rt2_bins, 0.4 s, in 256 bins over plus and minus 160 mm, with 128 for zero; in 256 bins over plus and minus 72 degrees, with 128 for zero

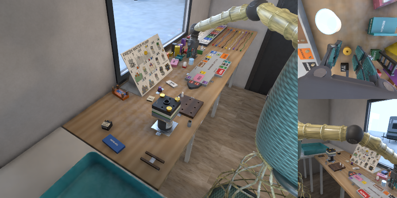R 857 -695 32, -1 0 -100, 97 -24 -1, 43. Base. Camera 193 676 744, 50 -60 -63, -77 -64 0

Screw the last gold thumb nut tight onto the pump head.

0 128 128 124 128 128 128 159 128 128 128
